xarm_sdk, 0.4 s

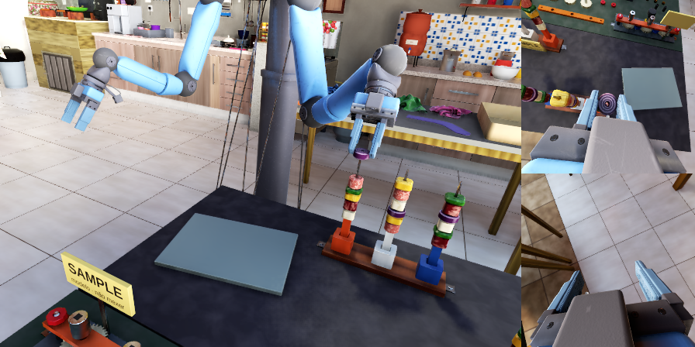R 651 -215 189, 58 0 -82, 0 -100 0, 94. L 368 617 283, 62 16 -77, 25 -97 0, 35. Base. Camera 1034 890 536, -69 -58 -43, -66 75 6
right.set_servo_cartesian([650.7, -215.1, 188.6, -179.8, -35.2, -0.2])
right.set_gripper_position(850)
left.set_servo_cartesian([367.7, 617.1, 283.5, -180.0, -39.9, 14.7])
left.set_gripper_position(312)
base.move(0.0, 0.0, 0.0)

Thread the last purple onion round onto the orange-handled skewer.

right.set_servo_cartesian([650.8, -215.3, 188.4, -179.7, -35.2, -0.2])
left.set_servo_cartesian([367.6, 616.7, 253.8, -179.9, -39.9, 14.8])
left.set_gripper_position(286)
